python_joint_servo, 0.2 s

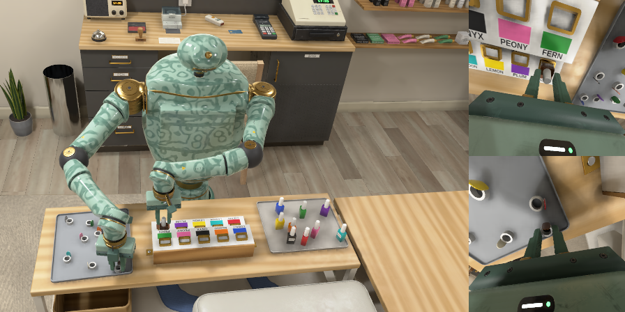R joints 76 39 -73 75 106 -105 78, 580 -268 26, 1 0 -100, 20 98 0, 22. L joints 92 -12 -94 71 118 -104 118, 436 -119 76, 0 0 -100, 3 -100 0, 25. Torso joints 320. Base. Camera 1553 -163 1268, -76 18 -62, 15 98 9
right.servo_j([1.322, 0.686, -1.271, 1.303, 1.857, -1.835, 1.356])
right.gripper.move(0.022)
left.servo_j([1.612, -0.215, -1.648, 1.243, 2.058, -1.812, 2.064])
left.gripper.move(0.025)
torso.move(0.320)
base.move(0.000, 0.000, 0.000)

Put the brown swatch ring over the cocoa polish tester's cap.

right.servo_j([1.323, 0.685, -1.271, 1.302, 1.857, -1.836, 1.355])
right.gripper.move(0.000)
left.servo_j([1.612, -0.216, -1.647, 1.241, 2.058, -1.813, 2.061])
left.gripper.move(0.032)
